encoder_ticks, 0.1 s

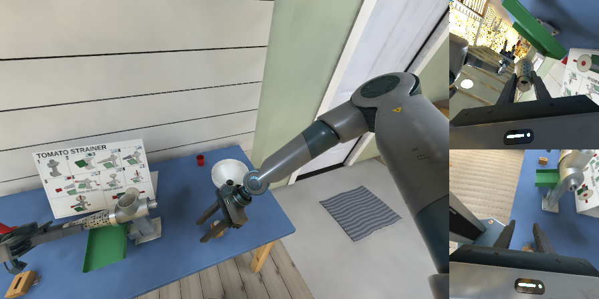R joints 104 12 -134 122 134 -6 121, 365 103 136, -30 64 -71, 91 42 0, 50. L joints 33 94 -94 90 20 83 -115, 334 492 169, 40 -92 -1, 73 32 -61, 39. Torso joints 735. Base. Camera 138 10 690, 76 7 -64, 9 -100 0
3227,2189,523,3434,3570,1980,3422,50,2424,3116,973,3067,2278,2989,745,39,735,0,0,2048

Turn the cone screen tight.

3227,2188,523,3433,3570,1980,3422,50,2427,3115,969,3062,2284,2992,600,1,735,0,0,2048
